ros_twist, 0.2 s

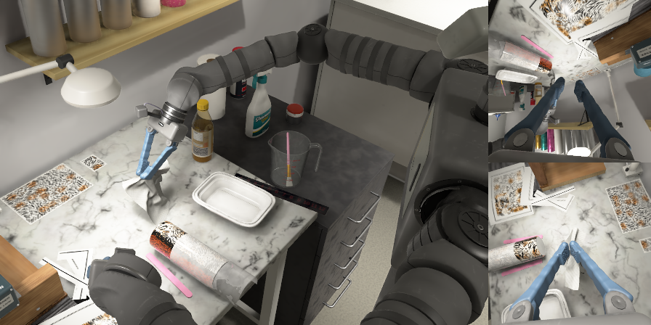R 719 -16 200, 24 53 -81, 91 -41 0, 1. L 581 319 287, 47 -53 -71, 86 45 24, 22. Camera 201 778 1047, 23 -72 -65, -93 -35 6

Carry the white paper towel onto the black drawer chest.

right_twist: {linear: {x: -0.030, y: -0.010, z: 0.037}, angular: {x: 0.08, y: -0.02, z: -0.02}}
right_gripper: {position: 0.000}
left_twist: {linear: {x: 0.000, y: 0.000, z: 0.000}, angular: {x: 0.00, y: 0.00, z: 0.00}}
left_gripper: {position: 0.022}
